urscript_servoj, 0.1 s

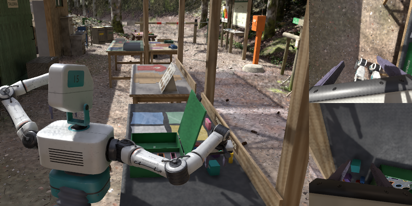R joints 82 124 -69 94 -69 83 -46, 253 -652 131, 44 5 -90, -30 95 -9, 80. L joints 150 50 -119 101 -51 103 -104, 380 270 258, 0 0 -100, 50 -87 0, 128. Torso joints 234. Base. Camera -1057 -645 903, 92 22 -33, 24 -97 1
servoj([1.4308, 2.1623, -1.2008, 1.6350, -1.2117, 1.4425, -0.8056]) # right
rq_move(96) # right
servoj([2.6163, 0.8684, -2.0789, 1.7611, -0.8967, 1.7937, -1.8237]) # left
rq_move(0) # left
set_torso([0.234])
set_base([0.000, 0.000, 0.0000])

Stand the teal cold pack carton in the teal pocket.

servoj([1.4855, 2.1578, -1.2523, 1.5977, -1.1535, 1.3564, -0.7692]) # right
set_base([0.000, 0.000, 0.0003])
